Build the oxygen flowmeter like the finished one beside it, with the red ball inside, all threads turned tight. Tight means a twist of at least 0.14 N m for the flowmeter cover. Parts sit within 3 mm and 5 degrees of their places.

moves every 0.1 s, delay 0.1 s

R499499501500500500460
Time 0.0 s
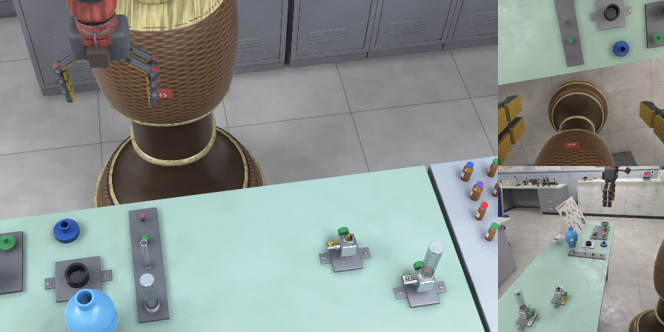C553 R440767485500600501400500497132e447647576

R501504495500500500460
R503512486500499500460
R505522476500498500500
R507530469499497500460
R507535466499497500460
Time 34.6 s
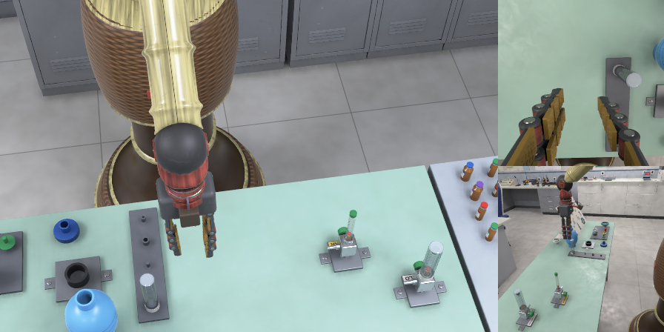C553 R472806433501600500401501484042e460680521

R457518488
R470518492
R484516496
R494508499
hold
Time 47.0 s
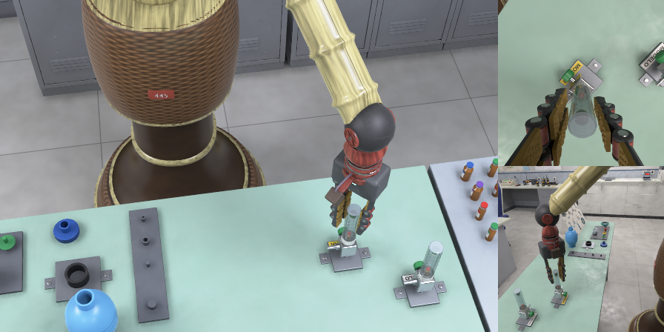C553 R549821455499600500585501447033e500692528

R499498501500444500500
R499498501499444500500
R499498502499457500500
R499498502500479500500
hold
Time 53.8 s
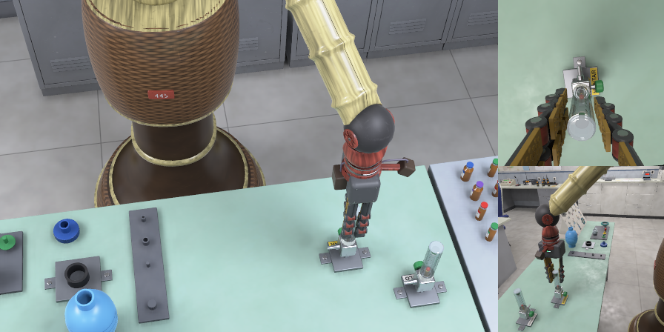C553 R549821455500600500481500598033e500692527

R499497501500444500500
R499498501500444501500
R499498501500444500500
R499498501500444500500
R499498501499444500500
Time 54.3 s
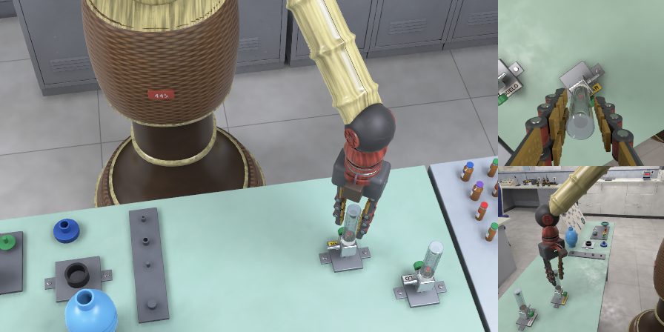C553 R549821455500600500406500533033e500692527

R499498501499444501500
R499498502500444501500
R499498501500444501500
R499498501500444500500
R499498501500444500500
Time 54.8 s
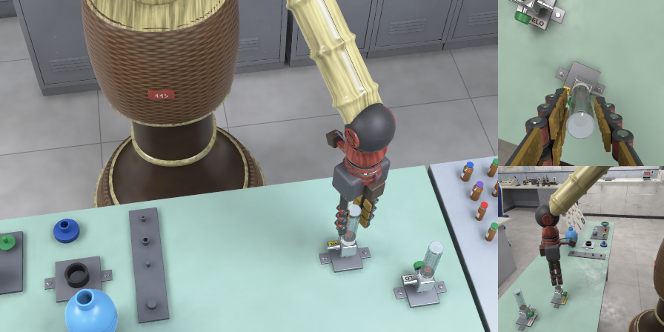C553 R549821455500600500424500435033e500692527

R498498501499444500500
R499498501499444500500
R499497501500444501500
R499498501500444501500
R499498501500444500500
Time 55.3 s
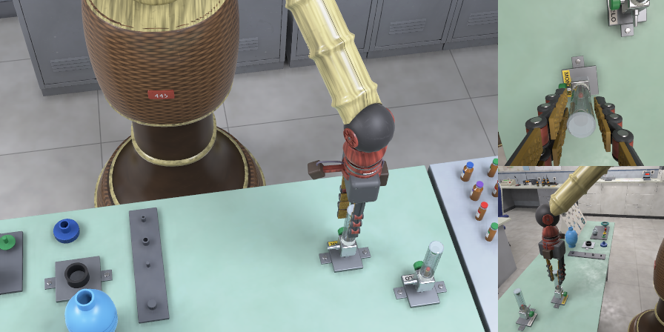C553 R549821455500600500518500402033e500692527

R499498501499444500500
R499497501499444500500
R499498501500444500500
R499498501500444500500
R499499501499444501500
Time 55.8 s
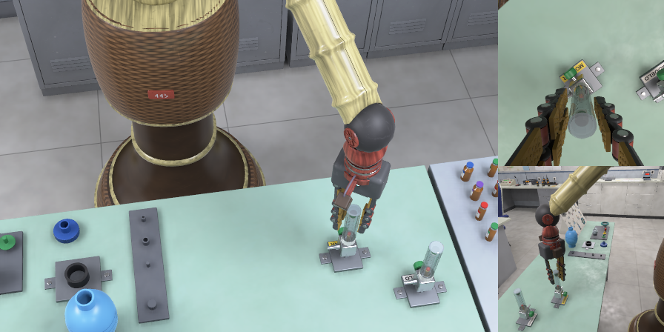C553 R549821455500600500594500466033e500692527

R499498501499448501500
R499497501500467500500
hold
hold
R499498501500500500486
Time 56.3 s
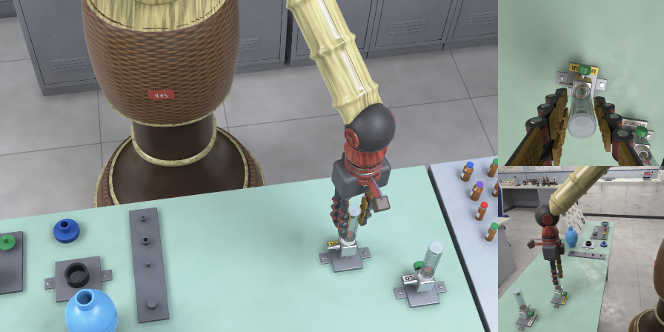C553 R549821455500600500593500536033e500692528

hold
hold
Re503501495
hold
hold
hold
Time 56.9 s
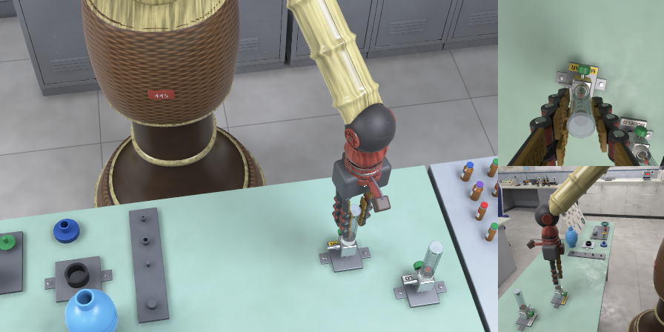C553 R550821455500600500593500536026e500691527

hold
R498499502500501500492
hold
R498499501500500500500
hold
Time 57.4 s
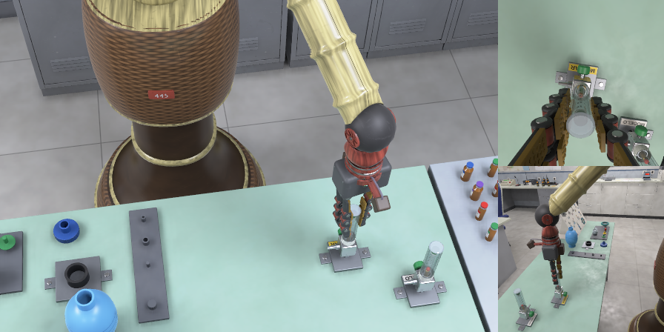C553 R550821455500600500594500535025e500691527

hold
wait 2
R497499501500523500500
R497499501500546500500
R498499502500556499500
R498499502500557499500
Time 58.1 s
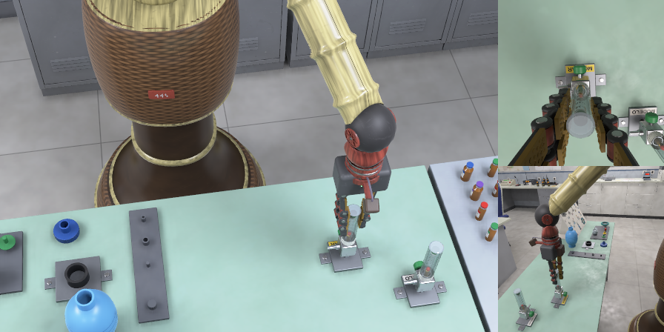C553 R550821455500600500600500504025e500691527

R498499502500557499500
R498499501500556499500
R498499501500556499500
R498499501500557499500
R498499501500557499500
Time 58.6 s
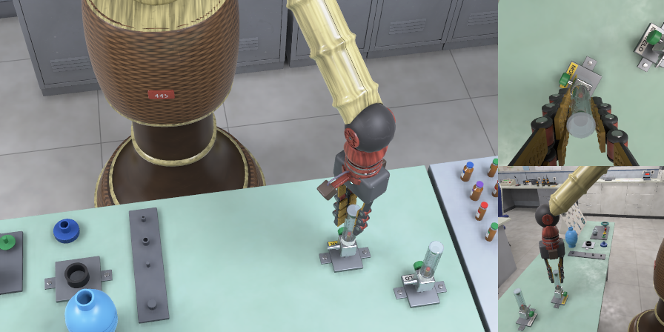C553 R549821455500600500553500415025e500691527

R499499501500556499500
R499499501500556499500
R499499501500556499500
R499499501500556499500
R499499501500556499500
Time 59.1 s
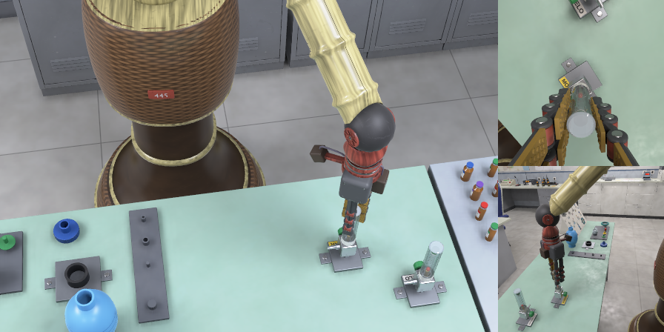C553 R549821455500600500453500412025e500691527

R499499500500556499500
R499499500500556499500
R499499500500556499500
R498499500500556499500
R498499500500556498500
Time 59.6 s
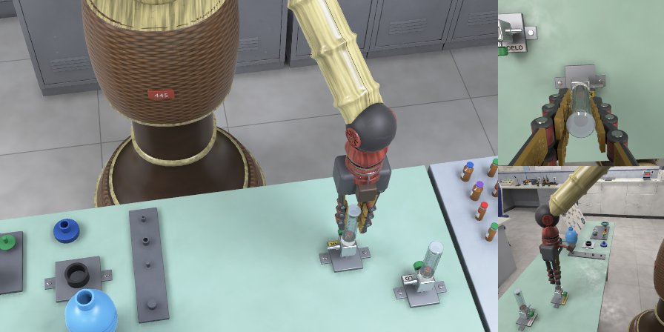C553 R550821455499600500400499496025e500692527

R498499500500556499500
R498499500499556499500
R498499500499556499500
R498499500500556499500
R498499500500557500500
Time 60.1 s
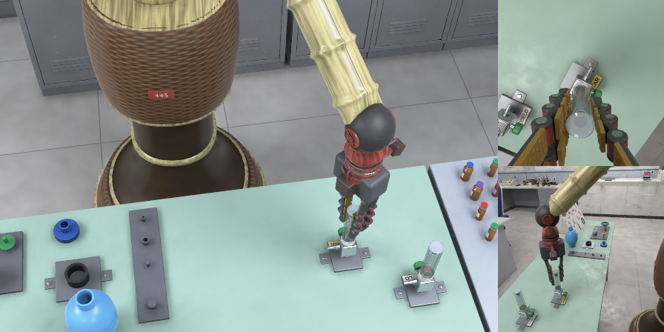C553 R550822455500600500446500584025e500692527

R498499500500557500500
R497499500500556500500
R497499501500556500500
R497498501500552500500
R497498501500533500500
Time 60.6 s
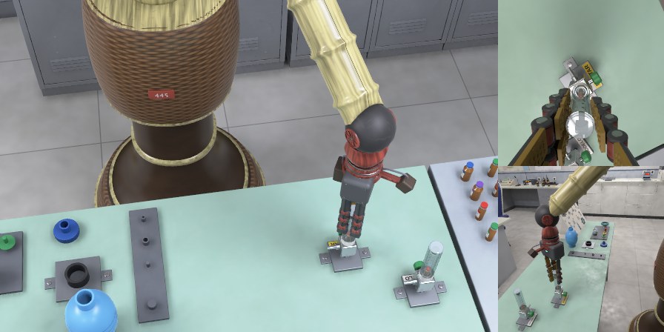C553 R550822455500600500545500589025e500692527

hold
R497498501500502500500
hold
hold
R497498501500500500510
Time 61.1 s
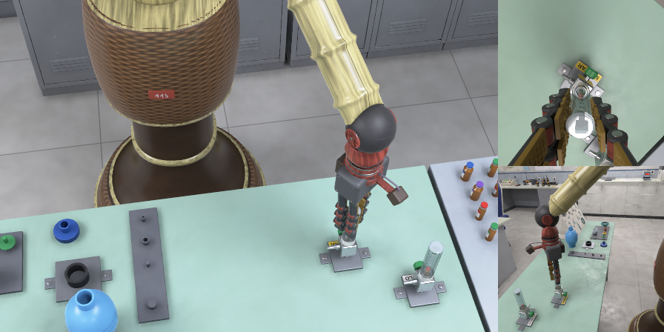C553 R550822455500600500570500572025e500692527

R497498501500500500508
hold
hold
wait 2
R500498501500495500500
R500499501500476500500
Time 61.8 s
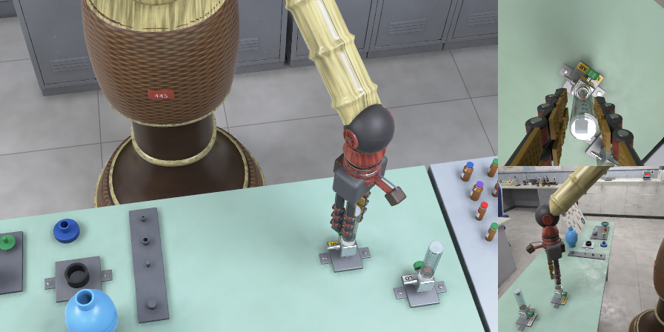C553 R549822455500600500570500572033e500692527

R500499501499456500500
R499498501499447500500
R499497502500445500500
R498498502500444500500
R499498501500444500500
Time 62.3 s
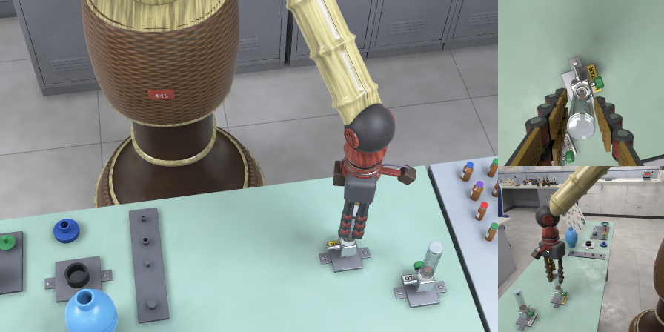C553 R549822455500600500492500600033e500692527

R499498501500445501500
R499498501499445501500
R499498501499445500500
R499497501500444500500
R498498501500444501500
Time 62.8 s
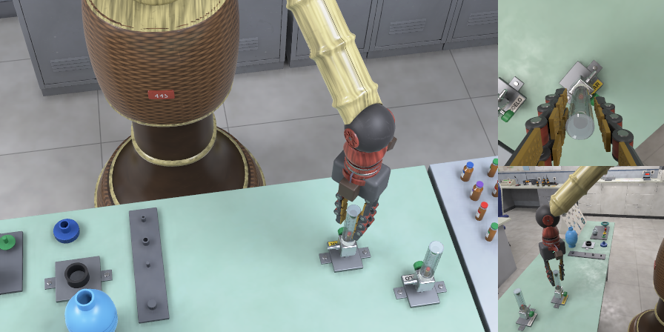C553 R549822455500600500415500553033e500692528

R499498501500445501500
R499498501500445500500
R499498501500445500500
R499498501499444500500
R499498501499444500500
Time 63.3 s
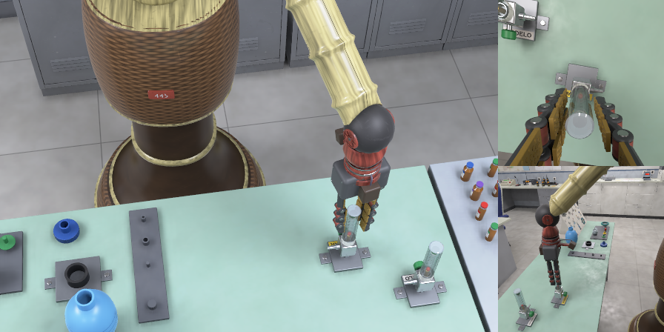C553 R549822455500600500411500455033e500692527

R499498501500445501500
R499498501500445501500
R499498501500444500500
R499498501499444500500
R499498501499445500500
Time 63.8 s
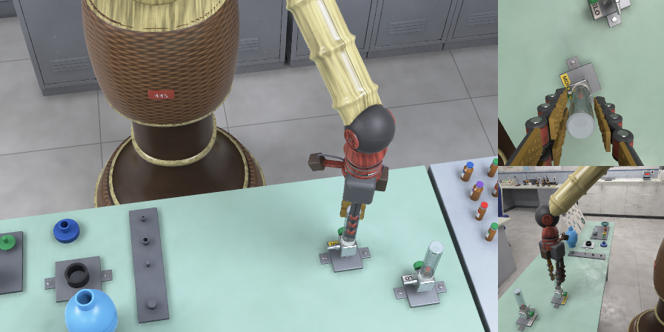C553 R549822455500600501494501400033e500692527

R499498501499445501500
R499498501500445501500
R499498501500444500500
R499498501500444500500
R499498501499448500500
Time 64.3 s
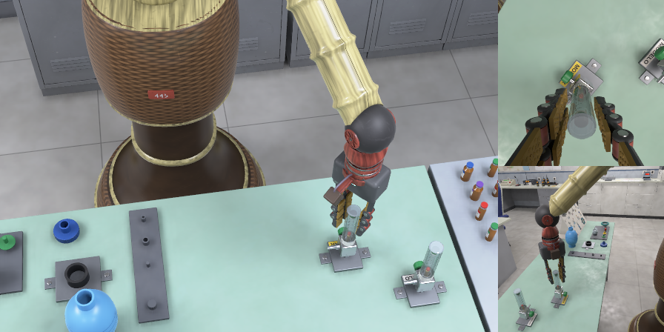C553 R549822455500600500582500443033e500692527

R499498501499468500500
R499497501500488500500
hold
R499498501500501500483
hold
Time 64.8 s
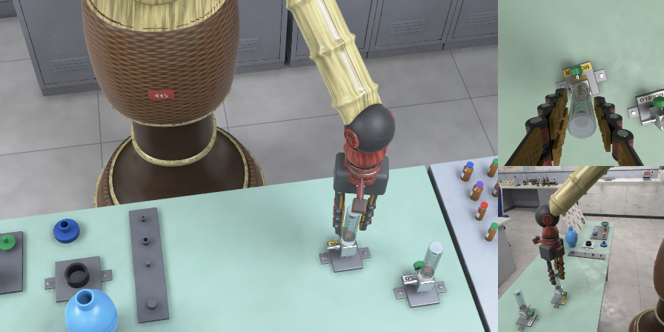C553 R549822455500600500600500490033e500692527

hold
hold
hold
hold
hold
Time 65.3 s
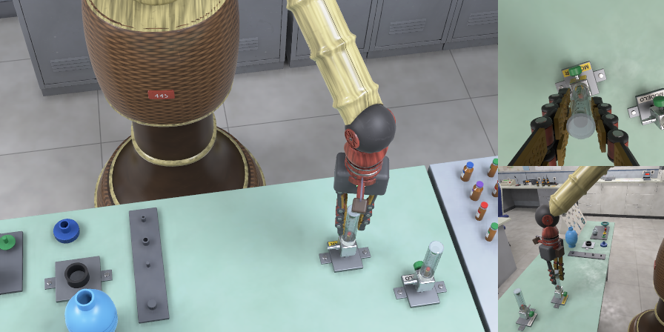C553 R550822455500600500599500489026e500692527

hold
hold
hold
R498498501500523500500
R498498501500546500500
R498498501500555499500
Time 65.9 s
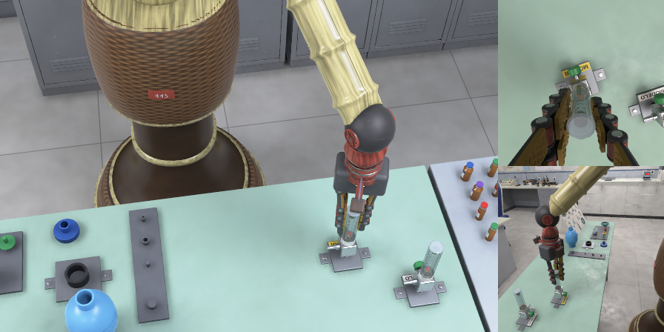C553 R550822455500600500597500477025e500692528

R498498501500556499500
R498498501500556499500
R498498501500556499500
R498498501500556499500
R498498501500556499500
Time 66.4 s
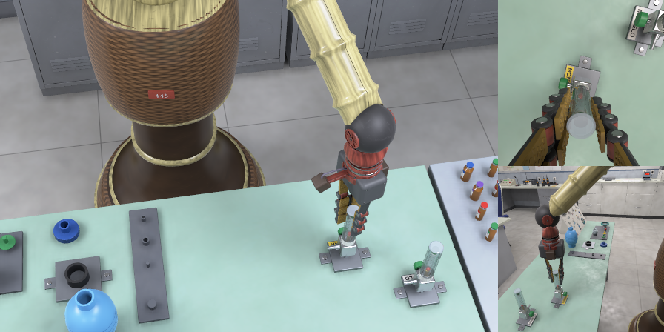C553 R549822455500600500531500405025e500692528

R498498501500557499500
R498498501500557499500
R498498501500556499500
R498498501500556499500
R498498501500556499500
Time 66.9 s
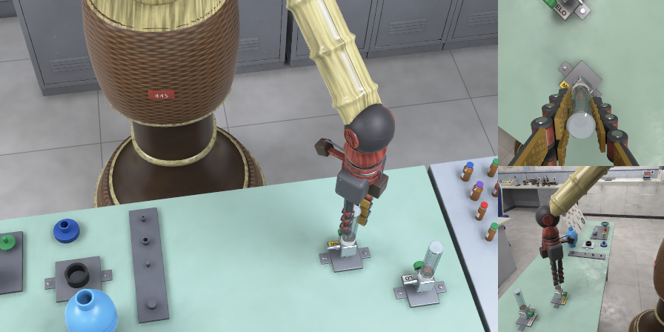C553 R549822455500600500434500425025e500692528

R498498500501556499500
R498498500501556499500
R498498500500557499500
R498498500500557499500
R498498500500556499500
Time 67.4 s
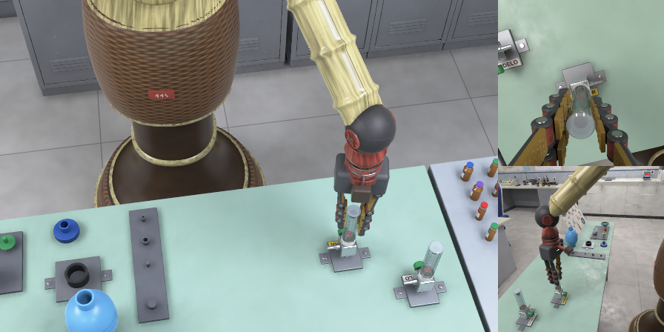C553 R550822455500600500402499519025e500692527

R498498500499556499500
R498498500499557499500
R498498500499557499500
R498498500500556500500
R498498500500556500500
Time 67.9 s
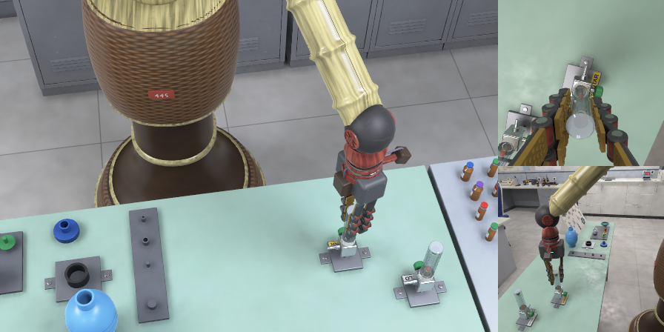C553 R550822455500600501466500594025e500692527

R498498501499555500500
R498498501499549500500
R498498500500541499500
R498498500500531499500
R498498500500522500500
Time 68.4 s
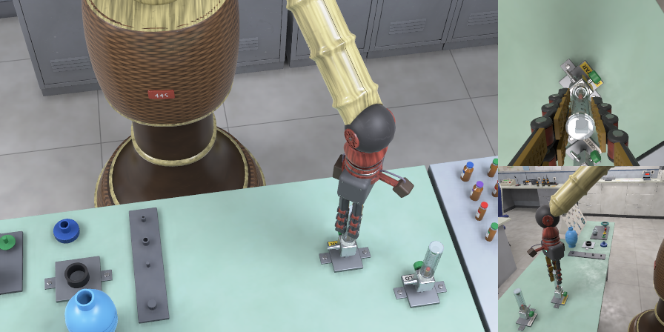C553 R550822455500600500553500585026e500692527

R498498501500512501500
Re504501495
hold
hold
R498498500499501500513
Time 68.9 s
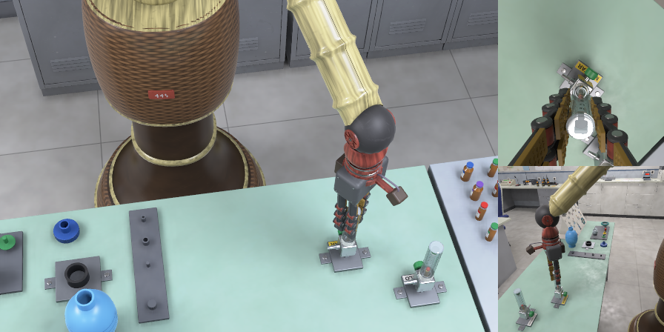C553 R550822455500600501569500573025e500692527

hold
hold
hold
hold
R499498501500500500500
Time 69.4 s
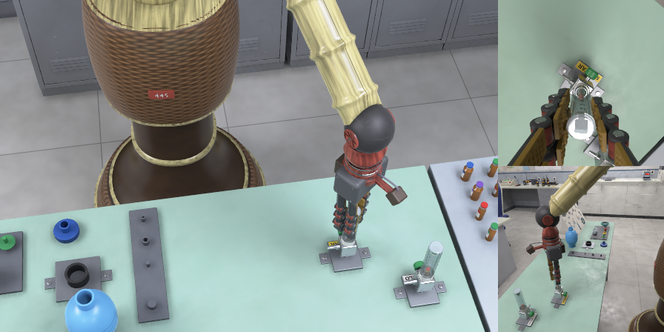C553 R549822455500600500569500572029e500692527

hold
hold
R499496502500500500522
R499487501
R499476501
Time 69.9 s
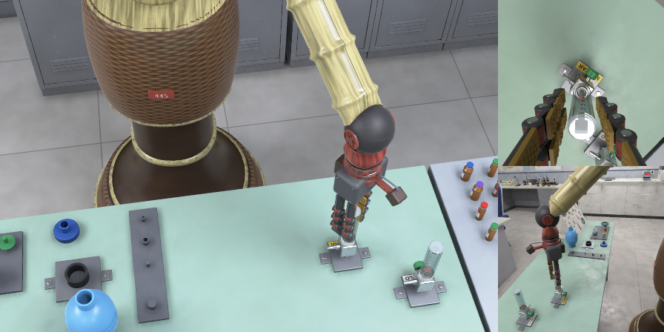C553 R549821455500600500569500572038e500691528

R499465501
R498458502
R499455501
R498459501
R499468501
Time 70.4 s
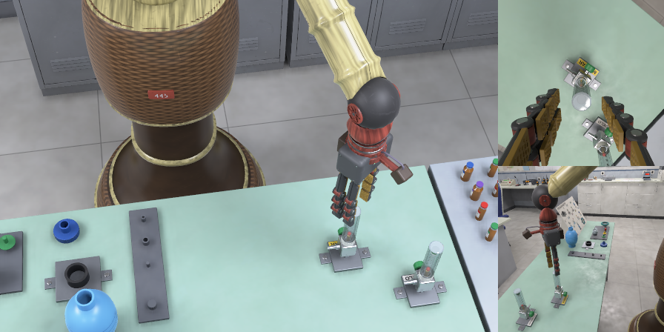C553 R549802455500600500569500572060e496681533

R499478501
R499488501
hold
hold
hold
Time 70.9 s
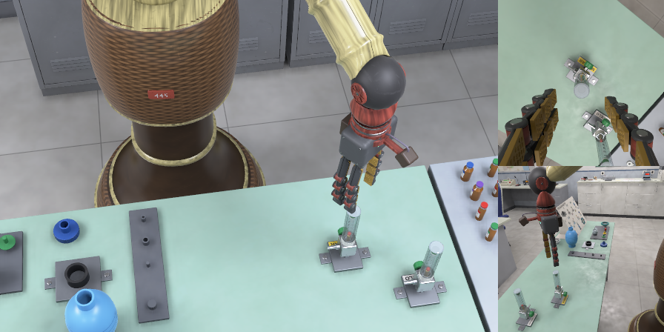C553 R549794455500600500569500572060e495679534

hold
hold
hold
hold
hold
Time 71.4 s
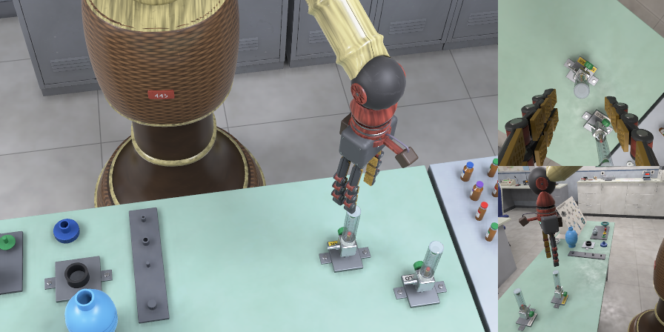C553 R549794455500600500569500572060e495679534

hold
hold
hold
hold
hold
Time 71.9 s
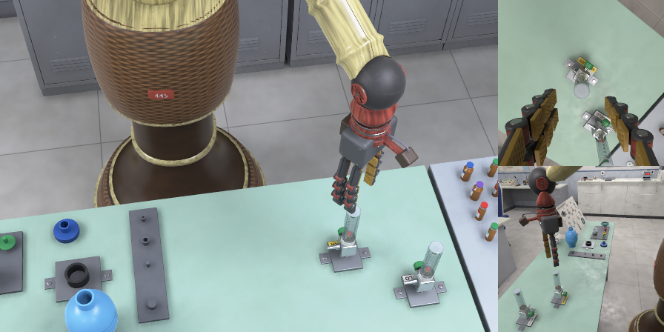C553 R549795455500600500569500572060e495679534

done
